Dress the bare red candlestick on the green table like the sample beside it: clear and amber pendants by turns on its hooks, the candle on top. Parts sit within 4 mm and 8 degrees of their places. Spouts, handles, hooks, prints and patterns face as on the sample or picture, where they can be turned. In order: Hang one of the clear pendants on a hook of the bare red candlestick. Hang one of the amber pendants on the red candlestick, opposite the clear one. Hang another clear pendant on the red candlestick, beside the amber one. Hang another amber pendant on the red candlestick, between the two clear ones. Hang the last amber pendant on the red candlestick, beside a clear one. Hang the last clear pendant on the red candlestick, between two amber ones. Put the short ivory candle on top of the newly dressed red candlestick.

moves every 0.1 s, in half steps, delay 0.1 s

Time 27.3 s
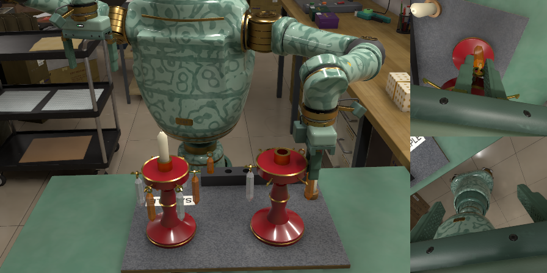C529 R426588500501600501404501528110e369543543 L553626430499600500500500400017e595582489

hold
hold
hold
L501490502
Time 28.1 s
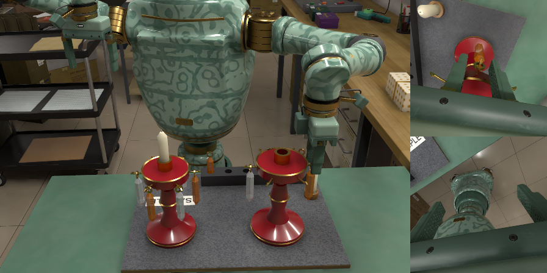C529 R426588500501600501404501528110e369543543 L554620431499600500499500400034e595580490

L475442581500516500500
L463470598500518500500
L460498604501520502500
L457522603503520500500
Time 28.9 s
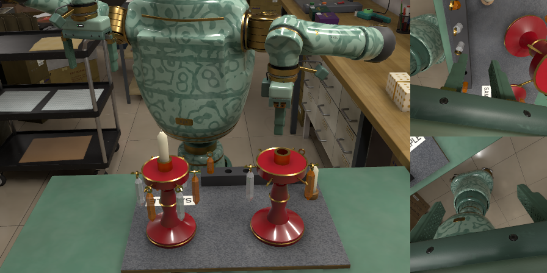C529 R426588500501600501404501528110e369543543 L541618465500600499475499403034e604578500

L474572551501516502500
L485560532501512502500
L492540516
L497520505500504500500
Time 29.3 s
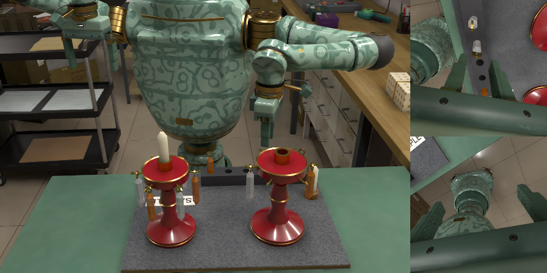C529 R426588500501600501404501528110e369543543 L536633477499600500464500407034e605582500

L498506501
hold
L501500502
hold
L500508500
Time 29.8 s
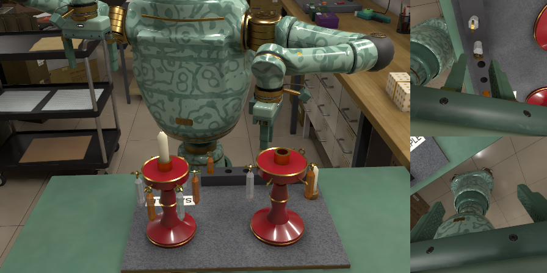C529 R426588500501600501404501528110e369543543 L536635477499600500463500407034e605583500

L500520500
L501532502
L501538502
L501538502
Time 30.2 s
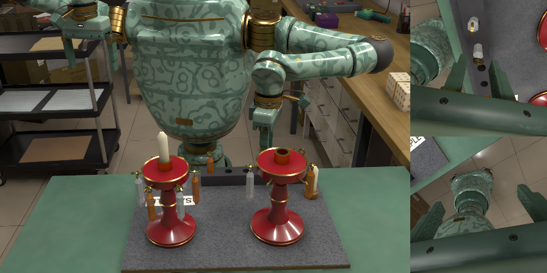C529 R426588500501600501404501528110e369543543 L536640477499600500463500407034e605585501

L498532501
L498522501
L500514500
hold
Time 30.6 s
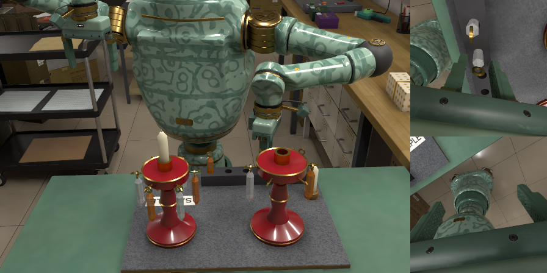C529 R426588500501600501404501528110e369543543 L536646477499600500463500407034e605587501

hold
hold
L500500500500500500476
hold
hold
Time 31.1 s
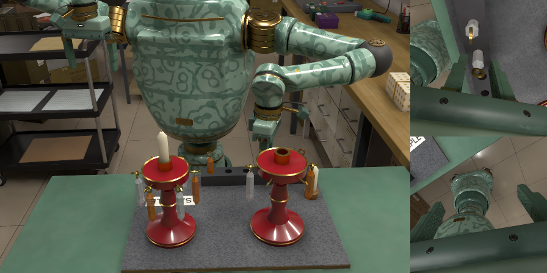C529 R426588500501600501404501528110e369543543 L536647477499600500463500407027e605588501

hold
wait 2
L500484503
L501468502
L502448499500502500500
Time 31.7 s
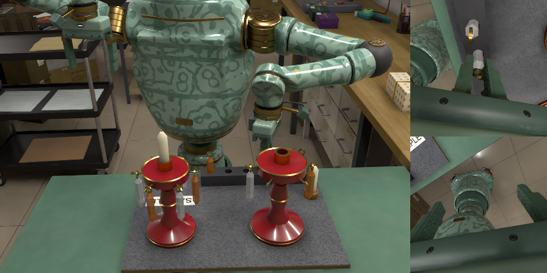C529 R426588500501600501404501528110e369543543 L536646477499600500463500407017e605587501

L506436495500506500500
L525428477500512500500
L546430458500518500500
L562438443500522500500
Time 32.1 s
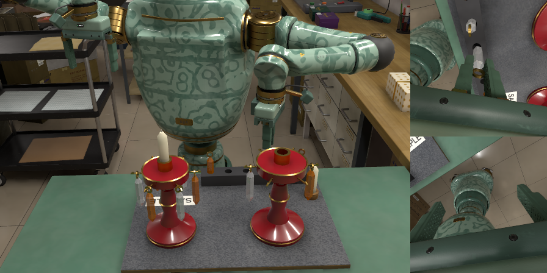C529 R426588500501600501404501528110e369543543 L538633475499600500458500409017e606583502

L569452432502522499500
L570462424500522497500
L569470420499522498500
L564478413497522500500
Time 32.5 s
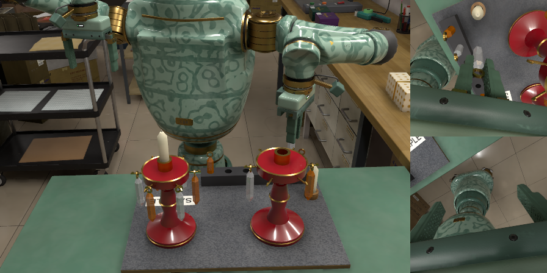C529 R426588500501600501404501528110e369543543 L549624464499600501446500416017e608581505

L556486407499522498500
L544494401499522498500e470496460
L533502397499522498500
L518508394496522498500
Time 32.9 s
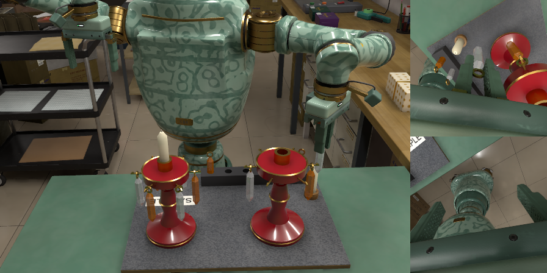C529 R426588500501600501404501528110e369543543 L562619442499600501432500427017e604581499

L499516393496520498500
L473520399497522500500
L450522412499522498500
L435520437498520497500
